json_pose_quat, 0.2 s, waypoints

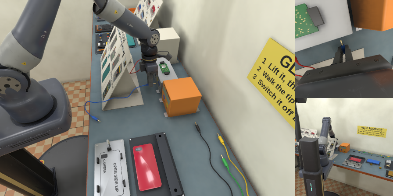R 551 -27 48, -5 -17 -98, -23 -96 17, 10. Base. Camera 266 -560 602, 30 60 -74, 89 -45 0
{"arm": {"position": [0.551, -0.027, 0.048], "rotation": [0.086, 0.989, -0.118, -0.014], "gripper": 0.010}, "base": [0.000, 0.000, 0.000]}

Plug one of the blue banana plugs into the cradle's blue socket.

{"arm": {"position": [0.551, -0.025, 0.045], "rotation": [0.086, 0.988, -0.130, -0.007], "gripper": 0.000}}
